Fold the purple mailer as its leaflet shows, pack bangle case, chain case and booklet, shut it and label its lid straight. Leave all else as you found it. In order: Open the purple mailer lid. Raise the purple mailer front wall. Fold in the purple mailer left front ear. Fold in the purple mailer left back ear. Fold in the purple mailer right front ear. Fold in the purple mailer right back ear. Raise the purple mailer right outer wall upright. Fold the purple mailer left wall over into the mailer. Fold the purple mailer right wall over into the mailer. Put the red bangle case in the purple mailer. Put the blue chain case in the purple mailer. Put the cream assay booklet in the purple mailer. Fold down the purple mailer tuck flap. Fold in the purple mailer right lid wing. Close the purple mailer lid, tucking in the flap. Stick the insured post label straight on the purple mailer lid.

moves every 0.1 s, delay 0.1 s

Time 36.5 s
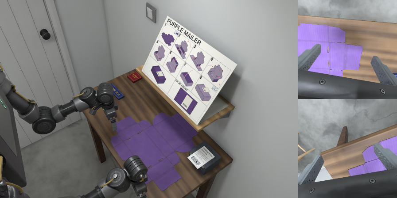C548 R490783364500600500456500590110e426737320 L453771452500600500456500590110e382734427

hold
L501499500
L505496501502502499500
L513491502504506496500
L522484503507511494500
L530477502509515492500
L537471501512518490500
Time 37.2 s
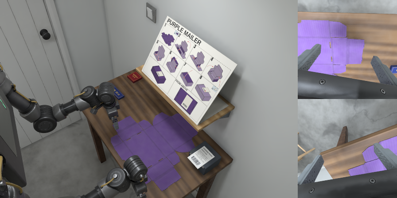C548 R490783364500600500456500590110e426737320 L457767453505600505463497593110e384733429

L543465499515522489500
L546460496518526488500
L548456491520530488500
L548454485522533489500
L545454480524535490500
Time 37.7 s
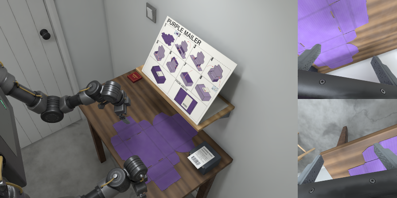C548 R490783364500600500456500590110e426737320 L479749452530592526501473596110e393727439

L540457475526537491500
L533464471528539493500
L525473469529540495500e515472537
L517482471530540498500e513470537
L509493475531539502500e512468535
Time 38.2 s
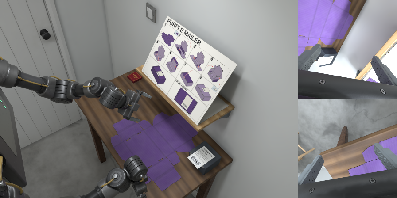C548 R490783364500600500456500590110e426737320 L499729439562571534548431555110e403714456

L501503482532537505500
L493513491531535508500
L486521501530532511500e506465531
L480526512529529513500e504464530
L476527523527525514500e502464528
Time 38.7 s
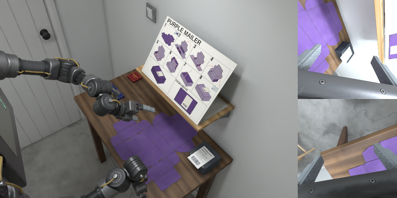C548 R490783364500600500456500590110e426737320 L498732431575561525566429475110e408697473

L474528531525522515500e498468527
L472526537523518516500e498469523
L470524541521515516500e497471520
L470520541518512515500e496473518
L472516539515509514500e496477516
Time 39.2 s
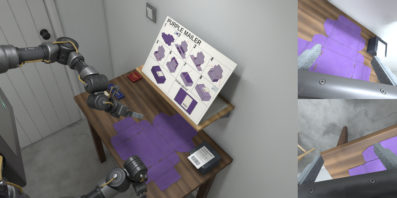C548 R490783364500600500456500590110e426737320 L484745447567569527561469427110e408679486

L475512535512507512500e496480512
L478509530510505510500e496485510
L483506524507503508500e497488507
L489504515505502506500e500492503
L495501508
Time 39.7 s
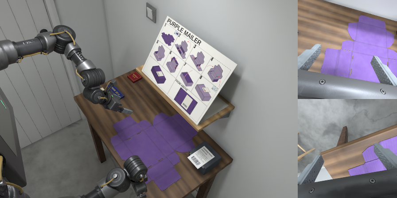C548 R490783364500600500456500590110e426737320 L472751464557575534555497416110e405670493

hold
L500500500
hold
hold
hold
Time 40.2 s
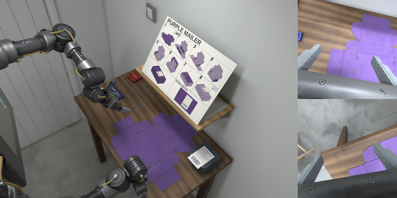C548 R490783364500600500456500590110e426737320 L471751466555575536554500416110e405669493

R502498502500500499500
R508492506500500496500
R517484512501499492500
R525476518502499487500
R530468525503498483500
R533459532504498480500
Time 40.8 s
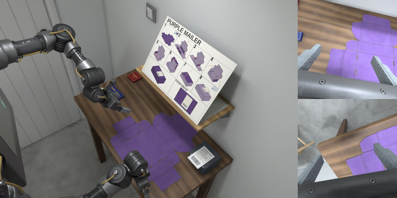C548 R496777369510599501455504589110e431736319 L471751466555575536554500416110e405669493

R533452538506497478500
R530447542508495476500
R523443546510494475500
R514443547511492476500
R504446547512490478500
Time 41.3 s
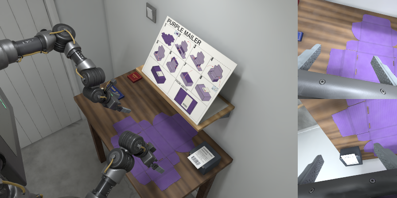C548 R511753389548587514453512587110e449729316 L471752466555575536554500416110e405669493

R493454543513487481500e542472488
R483465535513486484500e542468484
R476476526511484489500e542464481
R471489516509484494500e537464481
R470502503505485498500e532465480
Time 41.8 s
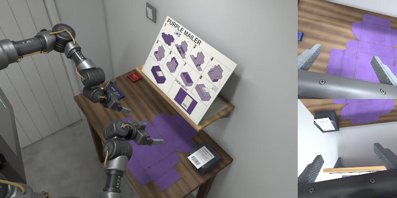C548 R507731408566562542439512578110e472713310 L471752466555575535554500416110e405669493

R470514491502486502500e528465478
R473521480500489505500e524465477
R477526470497492508500e522465477
R481528463495494509500e518467478
R484527459494496510500e514470479
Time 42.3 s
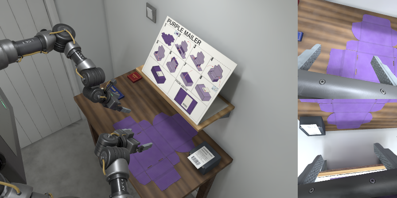C548 R493738402554563557424507564110e486694299 L471752466555575535554500416110e405669493

R487526457494499510500e510473481
R490521459494501509500e509475483
R492517465494501508500e506480487
R495513472495501506500e504485491
R496509481496501505500e503490495
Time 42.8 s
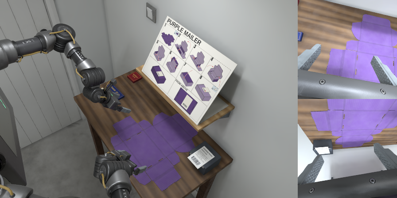C548 R487749382542575551422501563110e491681289 L471751466555575536554500416110e405669493

R498505489e502494498
hold
R500500499
hold
hold
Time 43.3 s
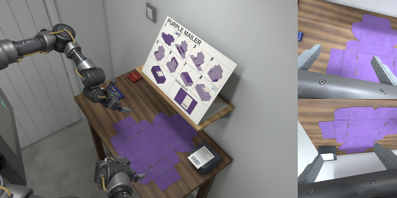C548 R486752377539579548422500563110e492678287 L471752466555575536554500416110e405669493

hold
R500503500 L500503500
R500509500e500509501 L500509500e500508500
R499516500e500517502 L500516500e500516500
R500522500e500523501 L500522500e500522500
R501527501e498527499 L500527500e499525500
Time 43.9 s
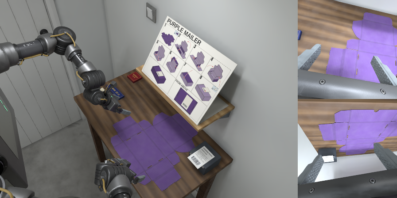C548 R486756377539579548422500563110e492682288 L471756466555575535554500416110e405672493

R500528500e498527499 L500527500e499525500
R499525500e499525499 L500525500e499524500
R499522499e500523500 L500522500e499522500
R500522499e500523500 L499523500e499523500
R500523500e500523500 L500523500e500523500
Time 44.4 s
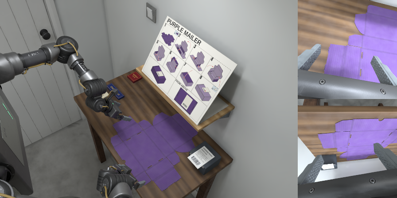C548 R486770377539579548423500563110e491695287 L471769466555575535554500416110e405685493

R500524500e500524501 L500523500e500523500
R500522500e500523501 L500522500e500522500
R500522500e500523501 L500522500e500523500
R500520500e501521502 L500520500e500521501
R500515500e502516503 L500515500e500518501
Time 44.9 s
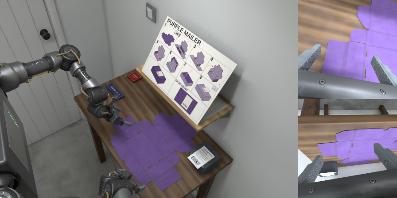C548 R486782377539579548423500563110e491707287 L471781466555575536554500416110e405697493

R500507500
hold
hold
hold
hold
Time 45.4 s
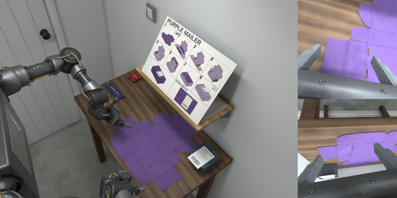C548 R486784377539579548422500563110e492711287 L471784466555575536554500416110e405701493

L500501500
B503500501
B513500502
B529500505
B544500508
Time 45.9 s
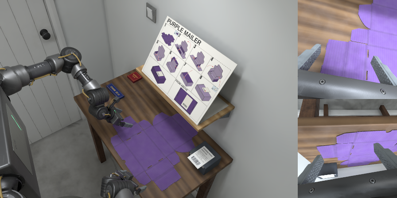C548 R488784378539578548422500563110e494711288 L473783468556575536554500416110e407701494

B551501511
B551501511
B543500508
B529500503
hold
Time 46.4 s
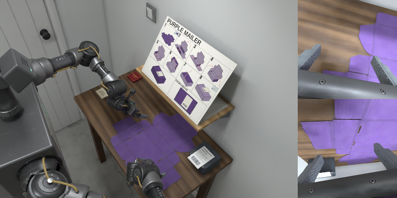C548 R511785394537579549420500560110e517711304 L492785483554576537557500418110e424701506

hold
hold
hold
hold
hold
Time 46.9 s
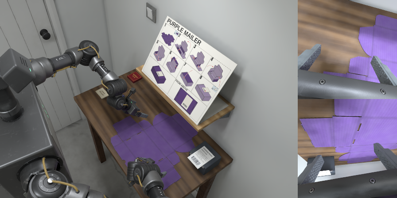C548 R510784394537579549420500560110e520711306 L492784483554575538557500418110e426701508

hold
hold
hold
hold
R499501503500500500480 L504501502500500500460
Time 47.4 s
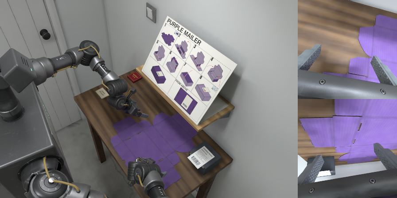C548 R510784395537579549420500560110e520711306 L492784483554575538557500418110e426701508

R491502514 L519504508500500500460
R482503528 L536507514500500500460
R474504540e499510558 L547510520
R472506545e495511565 L548513520500500500460
R473507543e490512562 L537519515500500500460
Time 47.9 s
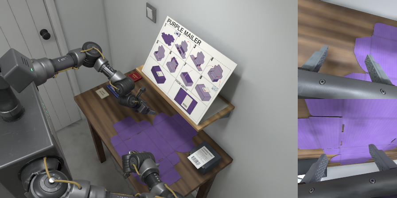C548 R503786407537579550420500560090e520714319 L507787490553576538558500418074e430702505

R475510537e487515550 L521522508500500500460
R483515524e488514529 L508515503500500499460
R490519513e492511511 L503505500500501499462
R497514504
L500500499500500500500
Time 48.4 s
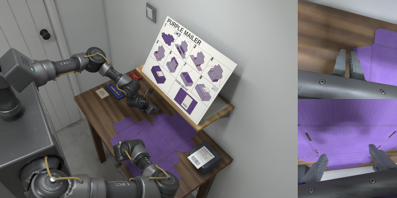C548 R494793421537579549420500560090e515721340 L515794493554576538557500418002e434705499

R500501499
hold
hold
hold
R499510499 L498507501
R498519499 L497513502
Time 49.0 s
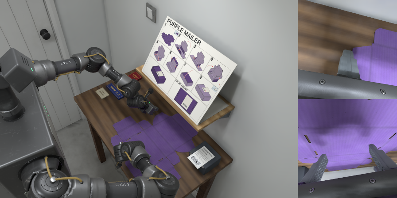C548 R494794421537579549420500560090e514721340 L515794493554576538557500418000e434705499

R498521500 L497516501
R499515501 L500513500
R500512500 L500511499
R500509499 L501508498
R500509499 L503505496
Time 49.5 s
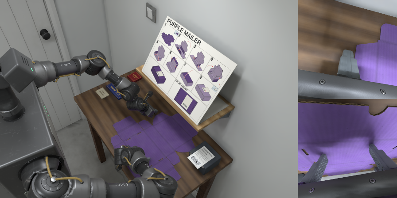C548 R493801421537578550420500560090e513723340 L514801493554576538557500418000e434709498

L505503496
L506502494
L507502493
L506500494
L505498496
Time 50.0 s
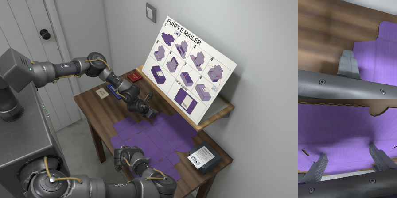C548 R493801421538578550420500560090e513723340 L515802491553575538558501418000e435710495

L504493497498501499500
L504488496495501497500
L505485495492501496500
L506484493490500494500
L508485489487500492500
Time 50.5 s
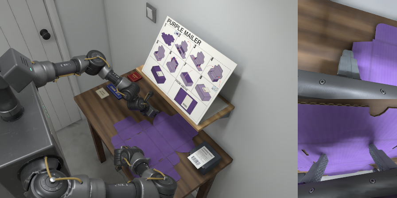C548 R493801421538578550421500561090e513723339 L516798490556576534557495418000e434708498

L510487486483501491500
L512490482480502489500e485501513
L511495484478502488500e481507513
Re500499504 L499504501476502486500e467515519
L486509519475502486540
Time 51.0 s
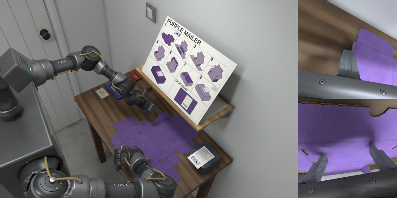C548 R493801421539578550421500561090e513723339 L521791485569572513553463424000e426708505

L485505520476503488500
L494494511479504491500
L501493502488503495500
hold
L501501500
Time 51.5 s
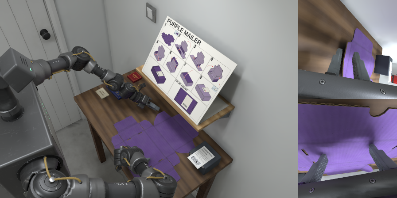C548 R493801421539578550421500561090e513723340 L516791490580558486541430441031e411714512

hold
hold
hold
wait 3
L503502501
hold
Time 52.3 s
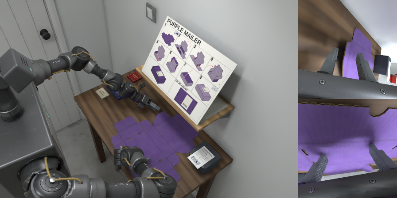C548 R493801421539578550421500561090e513723340 L516791490580558486540430442040e411714512

hold
hold
L507511495499502500500
L514519489499503500492
L516518483
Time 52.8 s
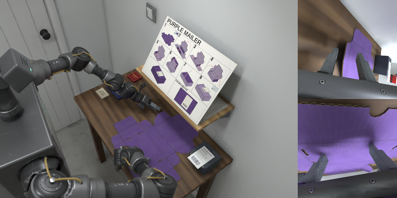C548 R493801421539578550421500561090e513723340 L517792490580558485540429442040e412715511

L515509482
L508503486502500499493
L503500491502500497500
L501500497501500498493
hold
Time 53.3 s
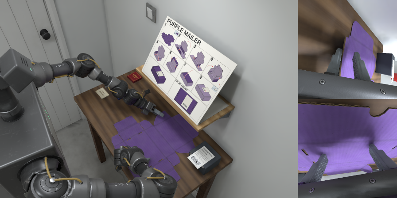C548 R493801421539578550421500561090e513723340 L523797482581556484537429440025e417720506

L502500500500500500493
hold
L501501501500500500496
L501501501
L501501501500500500497
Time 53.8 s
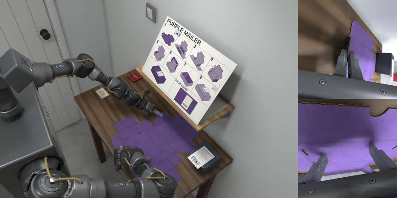C548 R493801421538578550421500561090e513723340 L523797482581556484537429440005e417720505

hold
hold
L501499500501501499500
L498490498503503492500
L494478496506505484500
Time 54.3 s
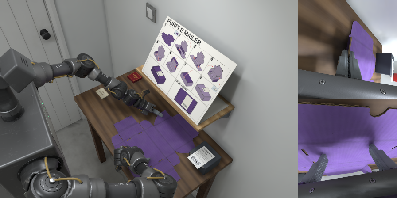C548 R493801421539578550421500561090e513723340 L522796482582555485536429439002e417720506

L488469493509510478500e478504511
L482463489511515474500e476502512
L474461484513519472500e475502511
L467464480516523472500
L461470476520525473500
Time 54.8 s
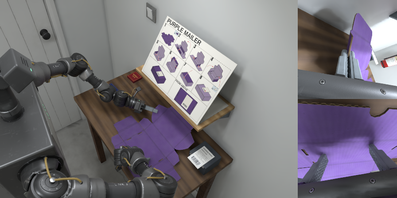C548 R493801421538578550420500561090e514723340 L514779477594520474493437423003e406723510

L457478473523527474500
L454488470528526475500
L452496469532524475500
L453507469535519475500
L455516470537515474500e488500505
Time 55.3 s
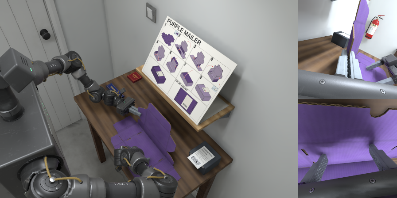C548 R493801421537578550420500560090e514722340 L491771463581499441441495419003e398722514

L460525473536510474500e489506501
L466529477533507476500e495508497
L479524485523504486500
L494512494509502499500
L513495507495501516500e498481511
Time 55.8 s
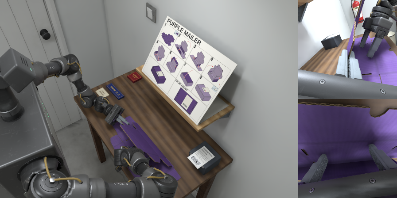C548 R493801420537578550419500559090e514722340 L475780452573500432444557440003e394725513

L529481517485500531500
L542478526480497541500
L547484528478495544528
L548493528479495544500
L545499528481496543500
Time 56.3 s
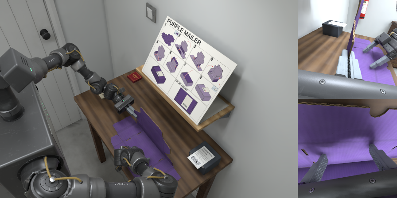C548 R493801420537578550420500560090e514722340 L490772463570519431429500429003e397713519

L529500531489496536500
R502508500498500501493 L509498531494495529493
R503498503497496501500 L490502520493488527493
R506489508497489501500 L478507504489479528493
R509487515496477501493 L472510494487473529493e470490513
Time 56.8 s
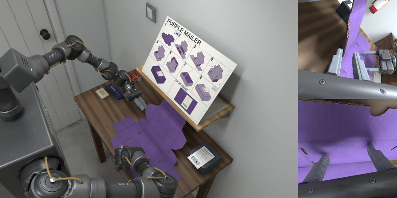C548 R493800421535579550418501557083e514722340 L497772475561542433455449427024e404702520

R508492518494467501500 L470509492487472529500e474491510
R509497520493460501493 L469510491487472529493e477492508
R509500521493459501500 L470510490487473528494e484495505
R509501519493459502493 L472511485486473528496
R508502517493461502500 L475510479486472528500
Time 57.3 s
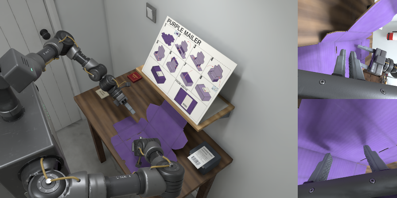C548 R498798431501585552400503498063e519707344 L481777470564561452524426437004e391698525

R507507513495470501493 L479510470487471528497
R504513509497480501500 L482510462488469527500
R502515503498490501493 L484510455488469526500e540503487
R501511501 L485510451488469526500
R500509499500500500496 L486509450488469526500
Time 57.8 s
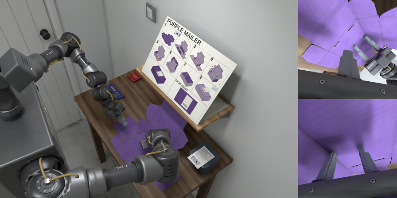C548 R501801436481588543409500460048e517704355 L471782452552579467579441482000e399699522

L486509450487468527500
L486510451487468527500
L486510453488469526500e555500460
L487511458489472524500e544502463
L490514466491476520500e529510470
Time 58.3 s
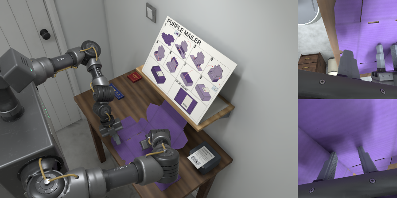C548 R501801436481588544409500460045e516704355 L463787426529591471590484539000e428701506

L494522479494486513500e512519481
L498527490e501522489
L500521497499499501500
L501509500
hold
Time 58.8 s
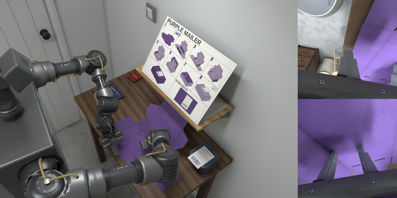C548 R501801436481588544409500460045e516704355 L461797418521593469583500555000e435708497

hold
hold
hold
L501499501
hold
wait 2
